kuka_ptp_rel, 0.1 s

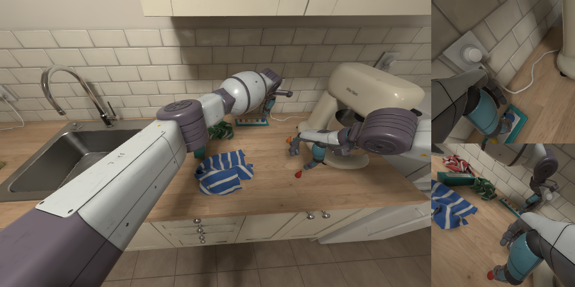R joints 68 94 -55 136 -118 51 -139, 518 -367 1014, -1 1 -100, 98 22 -1, 48, tips 21 23 153, 30 92 155, 6 92 154. L joints 102 -16 -81 39 57 -56 29, 885 -361 981, 1 0 -100, -87 50 0, 34, tips 22 -30 153, 30 -85 155, 6 -85 154. Torso joints 483. Base. Head -5 45. Camera 195 -7 1449, 70 -6 -71, -9 -100 0

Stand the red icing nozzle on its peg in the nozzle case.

R: PTP_REL {A1 -0.20, A2 -0.15, A3 -0.20, A4 -0.10, A5 -0.25, A6 -0.06, A7 0.07}
L: PTP_REL {A1 -0.05, A2 0.11, A3 -0.19, A4 0.08, A5 0.27, A6 0.03, A7 0.01}
L: GRIP(33.9)
SET_torso({t1 1.5})
